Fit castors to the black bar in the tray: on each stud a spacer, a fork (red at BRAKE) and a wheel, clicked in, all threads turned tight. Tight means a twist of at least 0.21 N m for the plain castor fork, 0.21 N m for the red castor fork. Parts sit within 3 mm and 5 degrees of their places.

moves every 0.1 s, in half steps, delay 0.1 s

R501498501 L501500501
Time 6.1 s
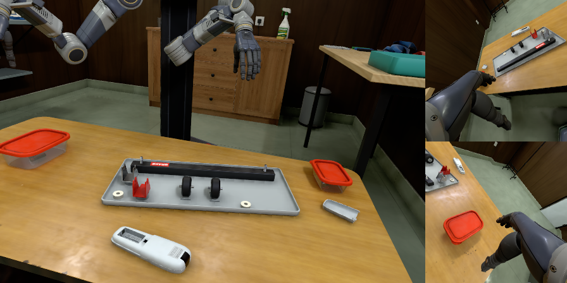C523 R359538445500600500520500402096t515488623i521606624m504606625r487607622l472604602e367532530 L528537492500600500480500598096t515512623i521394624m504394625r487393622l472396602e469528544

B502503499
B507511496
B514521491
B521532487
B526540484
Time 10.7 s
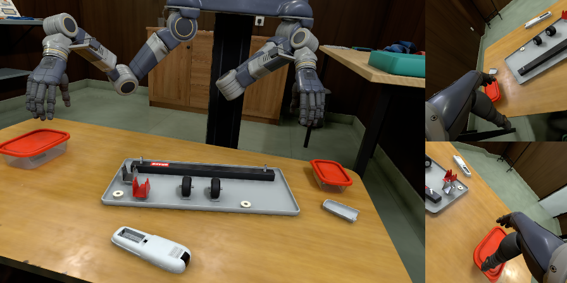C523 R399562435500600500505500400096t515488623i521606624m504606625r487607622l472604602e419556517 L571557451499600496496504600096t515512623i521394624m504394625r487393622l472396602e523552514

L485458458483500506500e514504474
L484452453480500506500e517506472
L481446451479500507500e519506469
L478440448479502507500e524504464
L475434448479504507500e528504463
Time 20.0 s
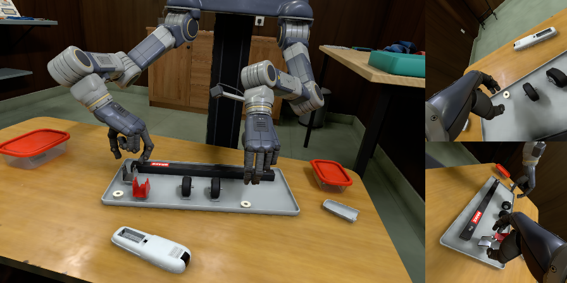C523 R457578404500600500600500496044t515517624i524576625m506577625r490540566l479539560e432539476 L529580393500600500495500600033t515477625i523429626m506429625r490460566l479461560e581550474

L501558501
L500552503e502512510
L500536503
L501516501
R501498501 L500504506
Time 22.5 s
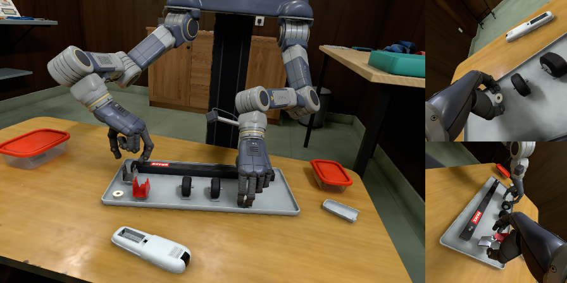C523 R457578404500600500600500496044t515517624i524576625m506577625r490540566l479539560e432539476 L528594393500600499496501600033t515478625i524430626m506430625r490460566l479461560e581554477

Li500513500
Lt500487500i499507500m500511500
Lt500498499m500501499
Lt501492497i499504498m500502498l500500499
Lt501487495i499507497m500505497r500500497l500500497
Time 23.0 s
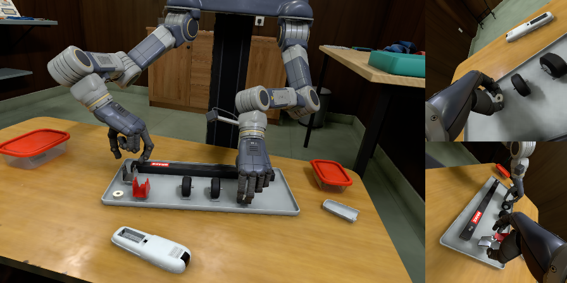C523 R457578404500600500600500496044t515517624i524576625m506577625r490540566l479539560e432539476 L528594393500600499496501600017t515471625i524439626m506438625r490460566l479461560e581554477

Lt502483495i499508497m500507497l501500497
Lr500500497
Lr500500497l501499497
hold
Lr500500497
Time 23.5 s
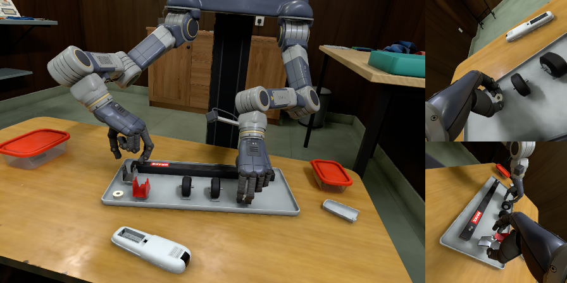C523 R457578404500600500600500496044t515517624i524576625m506577625r490540566l479539560e432539476 L528594393500600499496501600015t515470624i524440626m506439625r491460561l479460555e581554477

Lr500500497l500500498
hold
L501496501
L503486503r499499498l500499498
L504462504
L509440511e511486489
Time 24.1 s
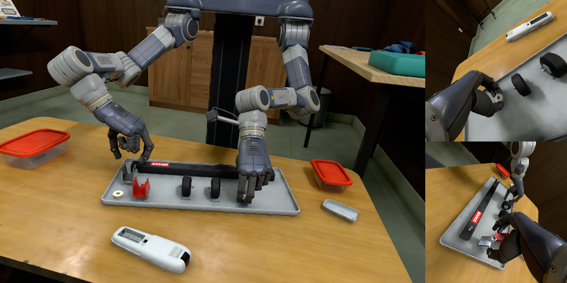C523 R457578404500600501600500496044t515517624i524576625m506577625r490540566l479539560e432539476 L528592394500600499496501600015t515469624i524440626m506439625r490460558l479459552e581554477

L519430530e524492496
L533434549i498508497r500498499l500499499
L543456567
L550476577503500500500
L552490579
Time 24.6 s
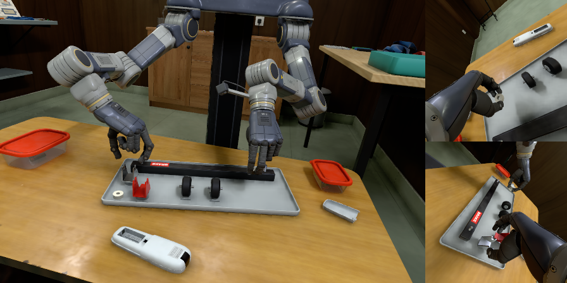C523 R457578404500600501600500496044t515517624i524576625m506577625r490540566l479539560e432539476 L535577405500600499496501600015t515469624i524440625m506439625r490458556l478458551e590558482

L550496574
L537502559
L524504541
L514508522
L506512508
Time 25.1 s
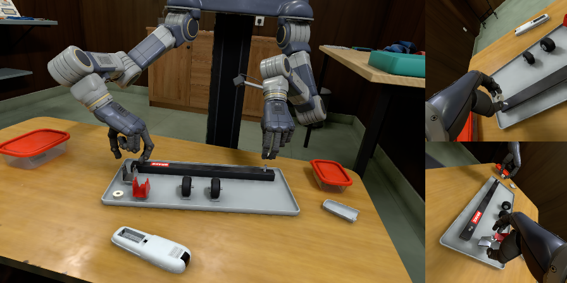C523 R457578404500600501600500496044t515517624i524576625m506577625r490540566l479539560e432539476 L545576421500600500496500600015t515469624i524440625m506439625r490458556l478458551e595565493

L501510501
hold
hold
hold
L501514501e506502506
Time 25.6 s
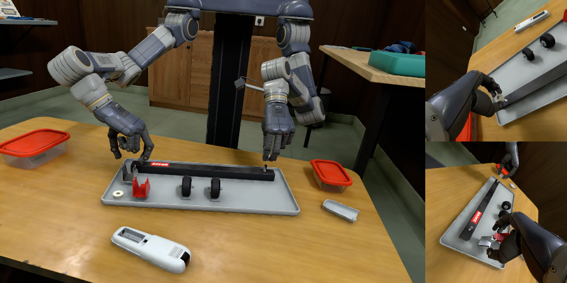C523 R457578404500600500600500496044t515517624i524576625m506577625r490540566l479539560e432539476 L545578421500600500496500600015t515469624i524440625m506439625r490458556l478458551e595566494

L501526501497502500500
L501524501
L501514501
L501514501
L501518501
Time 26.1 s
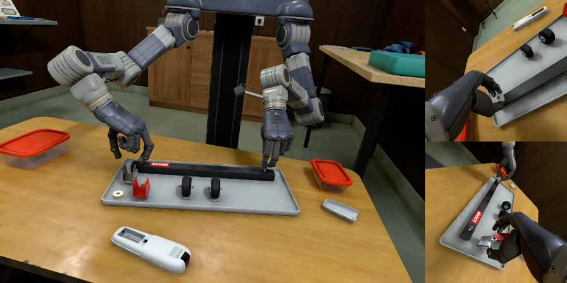C523 R457578404500600500600500496044t515517624i524576625m506577625r490540566l479539560e432539476 L546584421500600499497501600015t515469624i524440625m506439625r490458556l478458551e596568497

L501520501
L501520501
L500514500
L499504501
L500500503
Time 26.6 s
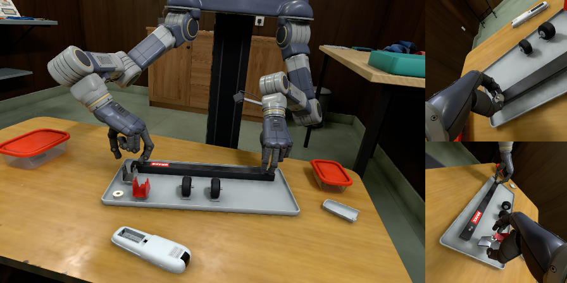C523 R457578404500600500600500496044t515517624i524576625m506577625r490540566l479539560e432539476 L546588421500600499497501600015t515469624i524440625m506439625r490458556l478458551e595569500

hold
R501500501 Lt501489497i499506499m500505498
R500512503497500500500 Lt500496499i500502499m500502499
R500528503 Lt500501500i500499500m500499500
R499548501 Lt500502500i500498500m500498500
R499556501 Lt500503500i500496500m500497500
R500542503 Lt500504500i500495500m500496500
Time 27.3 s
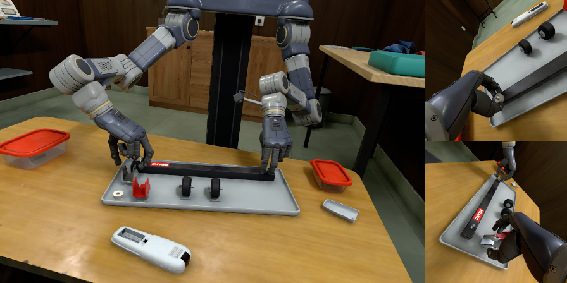C523 R456586404500600500600500496044t515517624i524576625m506577625r490540566l479539560e434543477 L546588421500600499497501600019t515472625i524439625m506437625r490458556l478458551e595569500

R501518501t500504500i500496500m500496500 L501498501t500506500i500490500m500493500r500500503l501502502
Rt500512500i500489500m500489500 L501490501t500504500i499493500m500493500r500501504l500501503
Ri500489500m500489500 L501478501t500502500i499496500r500502507l501502506
Rt500510500i500489500m500489500 L504452501m500499500r500500504l500501504
Rt501509498i499497499m500497499l500500499 L511424503500502500500r500500504
